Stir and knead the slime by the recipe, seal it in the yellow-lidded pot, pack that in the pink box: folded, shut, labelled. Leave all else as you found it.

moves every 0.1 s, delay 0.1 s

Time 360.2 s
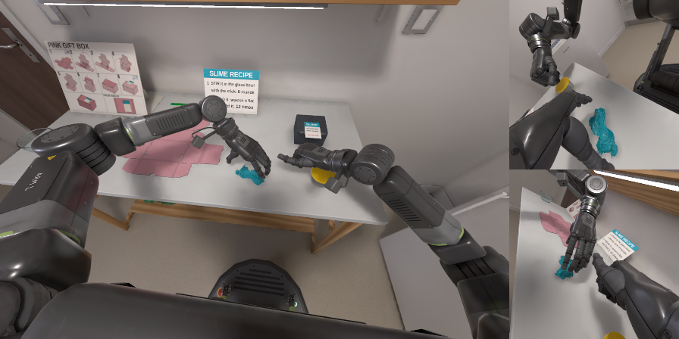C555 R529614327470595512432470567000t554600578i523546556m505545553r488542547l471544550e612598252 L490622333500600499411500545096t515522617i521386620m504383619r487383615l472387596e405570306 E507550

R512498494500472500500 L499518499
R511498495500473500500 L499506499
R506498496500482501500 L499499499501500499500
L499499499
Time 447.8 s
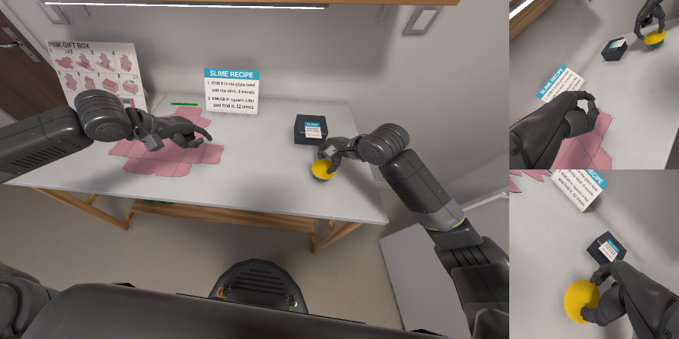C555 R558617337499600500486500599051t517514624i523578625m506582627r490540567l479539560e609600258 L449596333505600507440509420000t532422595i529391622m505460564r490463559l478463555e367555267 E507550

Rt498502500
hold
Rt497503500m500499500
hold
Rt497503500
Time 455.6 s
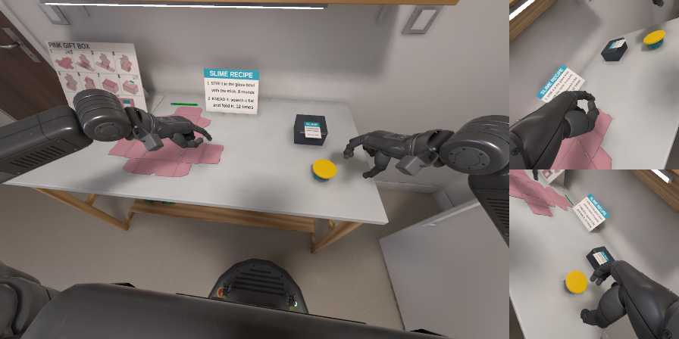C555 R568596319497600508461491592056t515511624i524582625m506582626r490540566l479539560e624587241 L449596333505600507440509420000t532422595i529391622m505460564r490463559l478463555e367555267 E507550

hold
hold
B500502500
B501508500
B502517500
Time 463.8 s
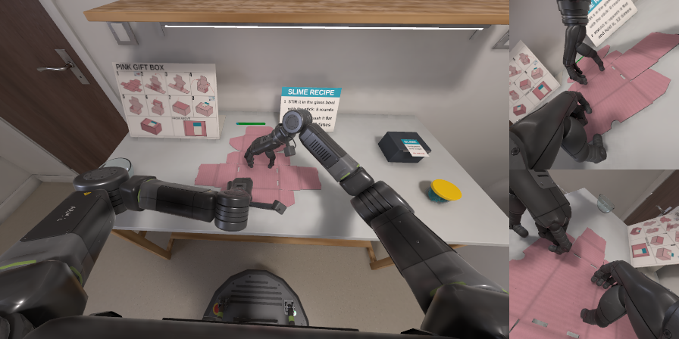C552 R502627351501600500401501513055t515512625i521582626m504582625r487583622l472584609e572596292 L490630315500600509496509400027t517482606i516424607m506456575r490460566l479461559e411587297 E502547

hold
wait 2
R501504498 L501505499
R502510497 L502510499500500499500
R503513496 L503514498
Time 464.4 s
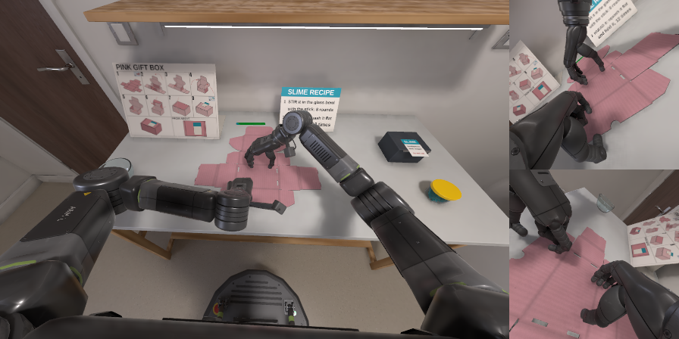C552 R503629351501600500401501513055t515512625i521582626m504582625r487583622l472584609e572597291 L490631315500600509496509400027t517482606i516424607m506456575r490460566l479461559e411588297 E502547

R502511497500500501500 L502512498
R502509497 L501507498500501500500
L500503500
L500501504
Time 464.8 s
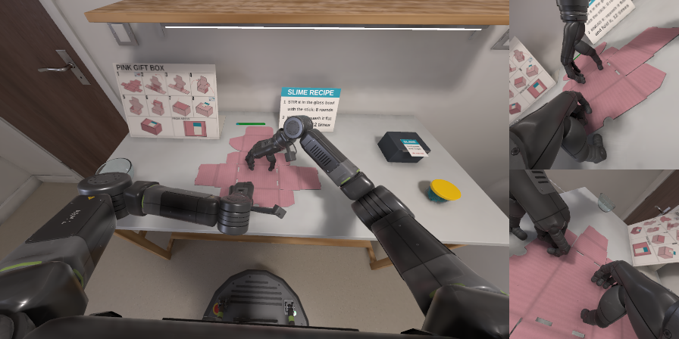C552 R503631351500600500401500513055t514512624i521582625m504582625r487583622l472584609e573598291 L491636315501600509495509401026t517482606i516424607m506456575r490460566l479461559e411590297 E502547

L500500508
Rt501500500 L500500510
L501501510t501500500
hold
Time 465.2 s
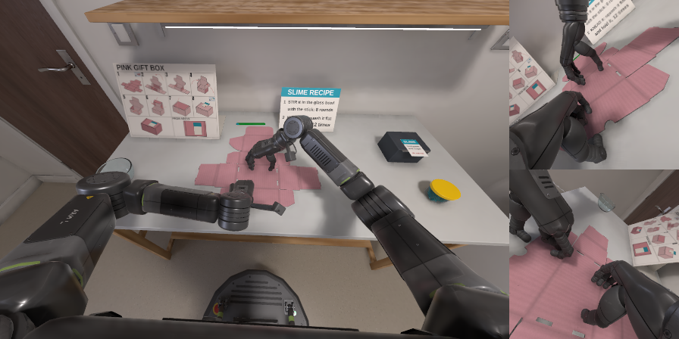C552 R503631351500600500401500513055t514512624i521582625m504582625r487583622l472584609e573598291 L491636318501600508495508400027t517482606i516424607m506456575r490460566l479461559e411589297 E502547

L500500504499499500500t501499500
L500497505493499500500e500492504
Rm499500501 L500493506486500501500t501498500
Rt502500501 L501491506485500501500t500497499
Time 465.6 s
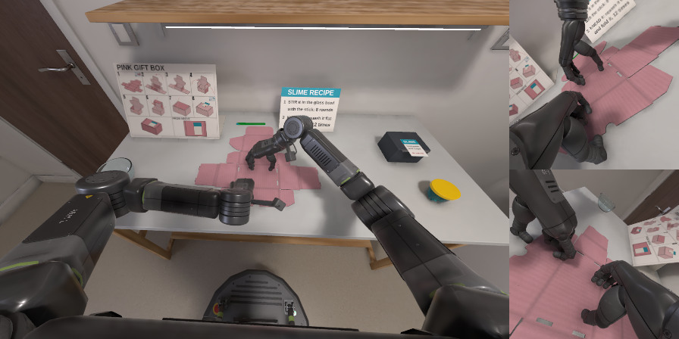C552 R503631351499600500401499513055t514512624i521582625m504582625r487583622l472584609e573598291 L491635319501600501495501400028t517484607i516424607m506456575r490460566l479461559e411587298 E502547

L501492505488500500500
L501493505489500500500t499496498
Rm500501500 L500494506489500501500t499496498
Rt503500500 L501494506488500501500t499496498
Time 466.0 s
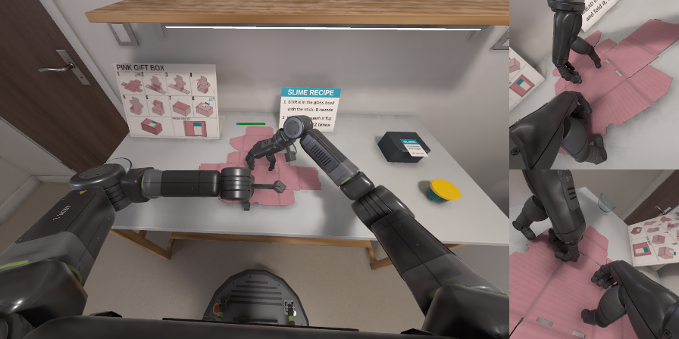C552 R503631351500600501401500513055t514512625i521582626m503581625r487583622l472584609e573598291 L491633319500598482495482402028t517483608i516424607m506456575r490460566l479461559e411584299 E502547

L501494506488500500500
L501494504487500500500t500500499
Ri500499500 L500494504486500501500t500501500
Rt503500500 L500494505484500501500t500502501
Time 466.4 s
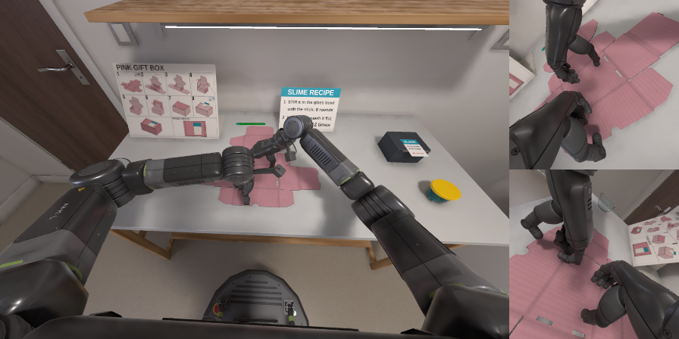C552 R503631351500600500401500513055t515512624i521582625m504582625r487583622l472584609e573598291 L491631320499594465495465406025t516480606i516424607m506456575r490460566l479461559e413583301 E502547

L501494506483500501500
Rm501501501 L501494506486500501500
L501492503492500500500
L500487493503500500500e495492502
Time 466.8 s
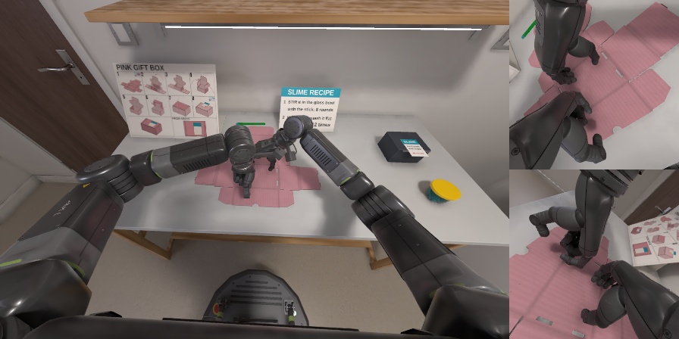C552 R503631351499600500401499513055t515512624i522582625m504582625r487583622l472584609e573598291 L491628322498584446496446416026t516482607i516424607m506456575r490460566l479461559e416581302 E502547

L499484482513500500500
Ri499499500 L498493479518500499500
L498506482518500499500
L499514484517500499500
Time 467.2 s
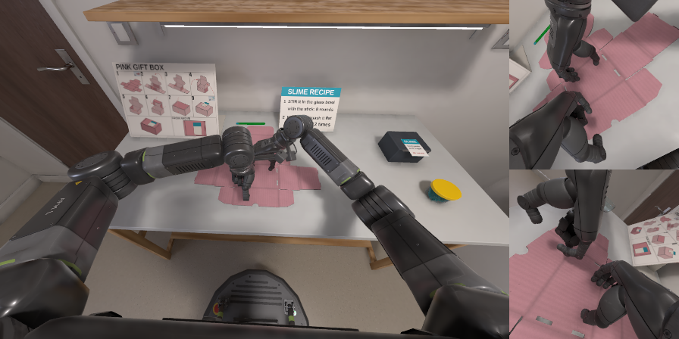C552 R503631351499600501401499513055t515512624i522582625m504582625r487583622l472584609e573598291 L491624317498591459495459409026t516482607i516424607m506456575r490460566l479461559e413579302 E502547

L500515486516500499500
Rt503500501 L500512491516500499500
Rm500502501 L500509496515500500500
L500507500514500500500
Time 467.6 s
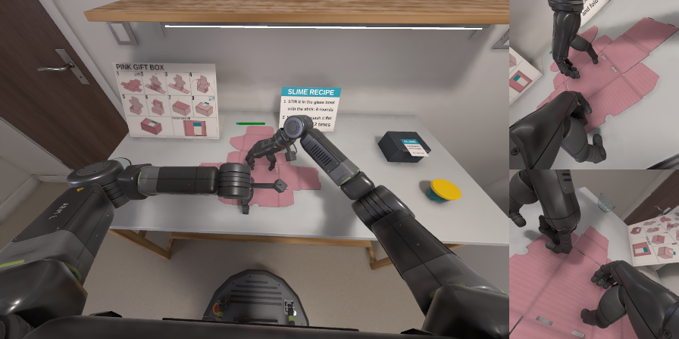C552 R503631351499600501401499513055t515512624i521582625m504582625r487583622l472584609e573598291 L491631313500599485495485401026t516482607i516424607m506456575r490460566l479461559e411585299 E502547

L501507501514500499500
L501507502516500499500e501506497
Rm500502500 L501506503518500499500e503506498
L501503507514500499500
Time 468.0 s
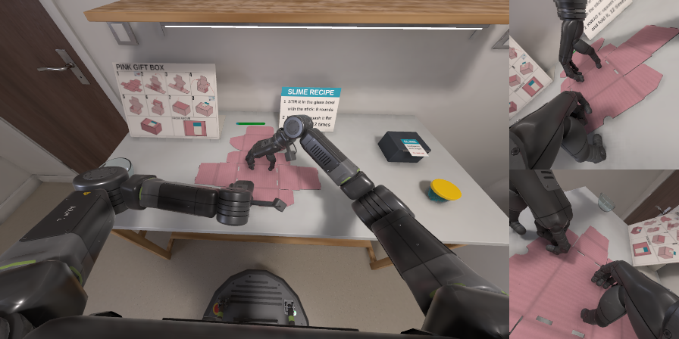C552 R503631351500600501401500513055t515512625i521582625m504582625r487583622l472584609e573598291 L491634314501600507495507400026t516482607i516424607m506456575r490460566l479461559e411587298 E502547

L501500511508500500500
L500495513505500500500
L499491512505500500500
L498484511505500500500
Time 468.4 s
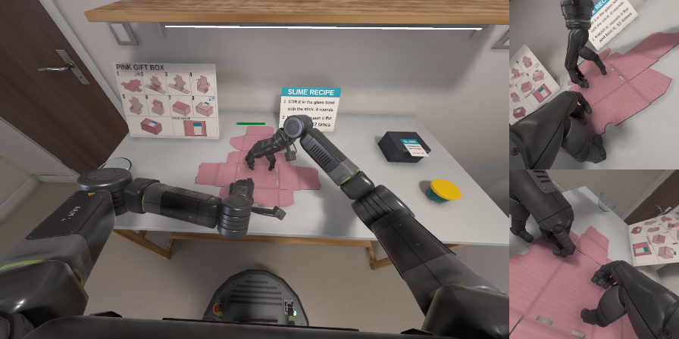C552 R503631351500600501401500513055t515512625i520582625m504583625r487583622l472584609e573598291 L491634319501598518495519402028t516484607i516424607m506456575r490460566l479461559e411587298 E502547

Rt504499500 L498478513505499500500
Rm500500501 L496477515505500500500t500499499e495485504
L494477519505500499500e492483503
Ri501500500 L492479522507500499500e490485501
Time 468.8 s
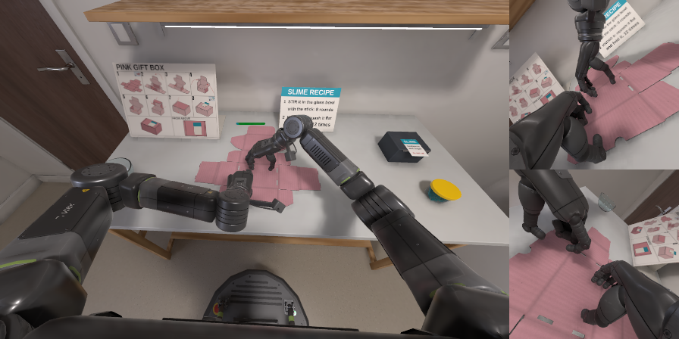C552 R503631351500600501401500513055t515512624i521581625m504583625r487583622l472584609e573598291 L490625325501597526495526404027t516482607i516424607m506456575r490460566l479461559e409582299 E502547

Rm500500501 L492483524509500500500e490489500
L492488525510500500500
L493493524511500499500
Rt504500500 L495498523512500499500
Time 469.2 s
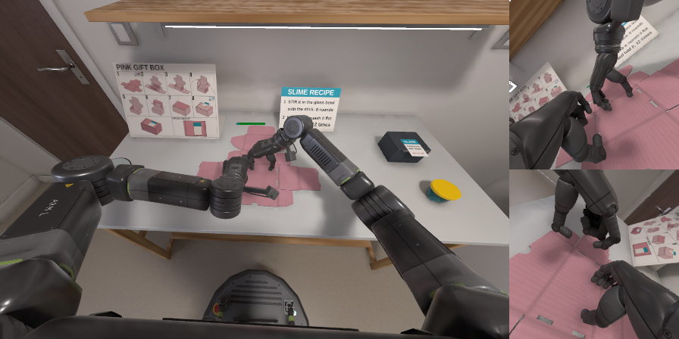C552 R503631351500600501401499513055t515511624i521581625m504582625r487583622l472584609e573598291 L487619335502593538496538407027t516482606i516424607m506456575r490460566l479461559e405578299 E502547

Rm499500501 L497502523513500499500
L500504520512500499500e501504499
L501506517510500500500
R502509498499501499500t505501500i500501500 L502508515508500500500
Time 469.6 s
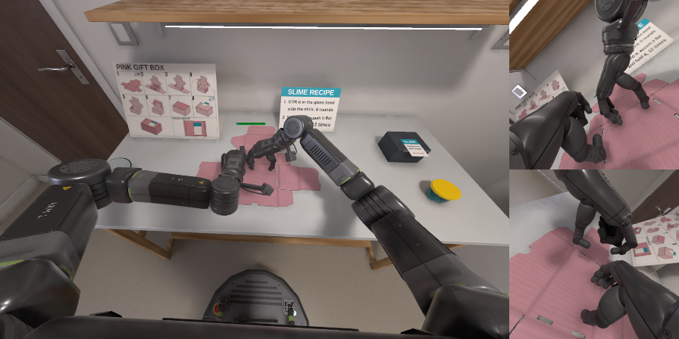C552 R503631351499600501401499513056t515511624i521581625m504582625r487583622l472584609e573598291 L485620345503585553496553415027t516482606i516424607m506456575r490460566l479461559e405580298 E502547

L502510513506500500500
L501510511
L501510510
Ri499501500
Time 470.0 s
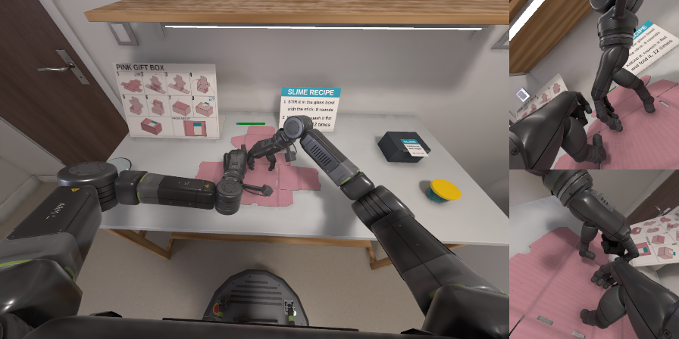C552 R503631351499600501401499513056t516511624i521581625m504582625r487583622l472584609e573598291 L486624351503581558496559419027t516482606i516424607m506456575r490460566l479461559e406583298 E502547

Rt503502501 L500502501
Ri499502500
hold
Ri501500500
hold
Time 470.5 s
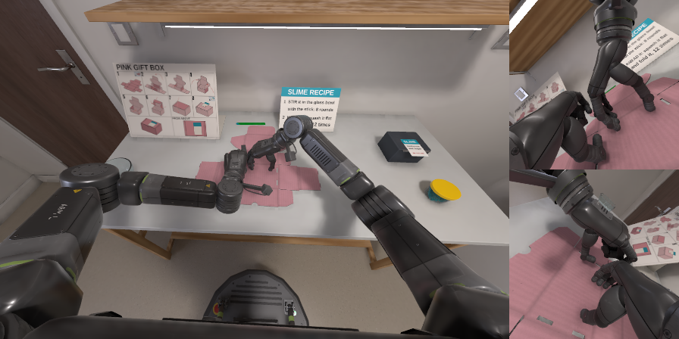C552 R503631351500600501401500513056t516511625i521583625m504582625r487583622l472584609e573598291 L486625352503581558496559419027t516482606i516424607m506456575r490460566l479461559e406583298 E502547

hold
Rt502502500i500499500m500499500
hold
L501499500
hold
hold
hold
hold
Rt501503500
Ri499499500
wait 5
Ri500499501m500499501
hold
hold
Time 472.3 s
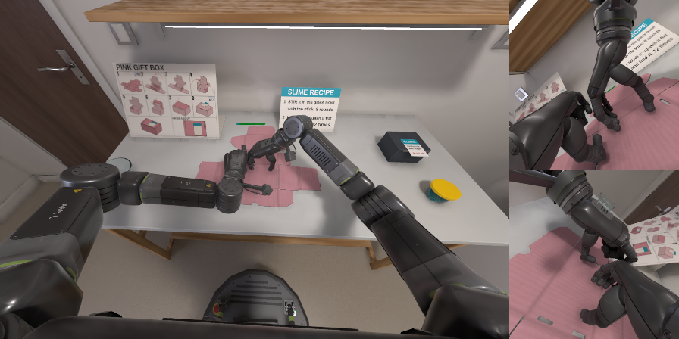C552 R503631351499600501401499513056t516511624i521582626m504582625r487583622l472584609e573598291 L486625352503581558496559419027t516482606i516424607m506456575r490460566l479461559e406583298 E502547

Rt500504500
R502509498
hold
hold
Ri500500499
Rm500499500
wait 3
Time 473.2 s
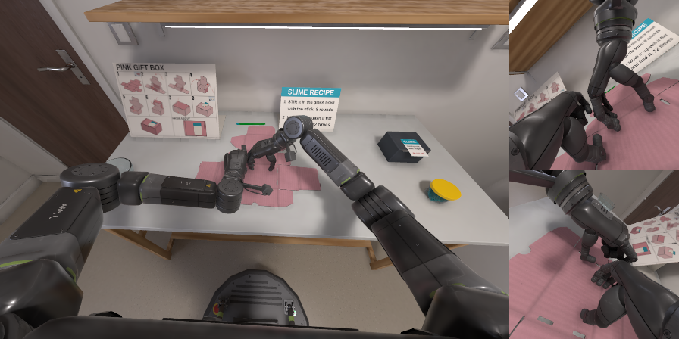C552 R503631351500600501401500513055t515512624i521581625m504582625r487583622l472584609e573598291 L486625352503581558496559419027t516482606i516424607m506456575r490460566l479461559e406583298 E502547

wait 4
Ri500500501
Rt500504501m500498501
hold
Ri500501500m500498500
hold
hold
R502506498t499504499 L500490493498500500500
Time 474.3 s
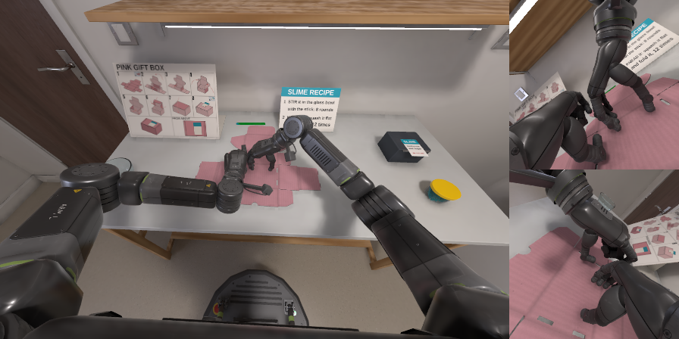C552 R503631351500600500401500514055t515512625i521582626m504582625r487583622l472584609e573598291 L486625352503581558496559419027t516482606i516424607m506456575r490460566l479461559e406583298 E502547

R503503498 L500481484497500500500e496489502
R503500498 L501478478495500500500
R503497498t500501500i501500500 L502483475492500501500
R502494498t500497500 L502489472488500501500
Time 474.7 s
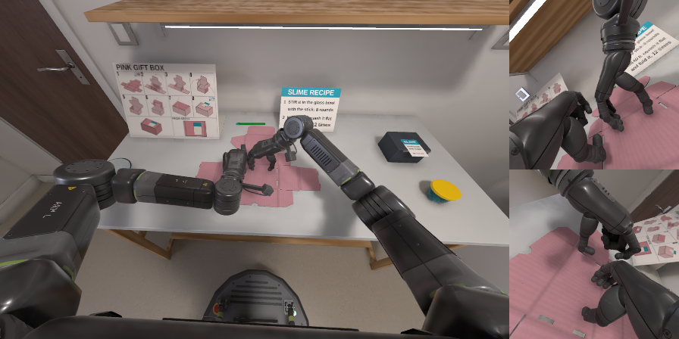C552 R504631350500600500401500513051t514516624i521583626m504581625r487583622l472584609e574598290 L486619345503584554496554416027t516482606i516424607m506456575r490460566l479461559e405580298 E502547

R501491499i500499500 L501492472486500501500
R501491500t500497500m500501500 L498490474486500501500e498491503
R502492499 L495485477488500501500e496487503
R502492499 L493479480489500501500e495485502
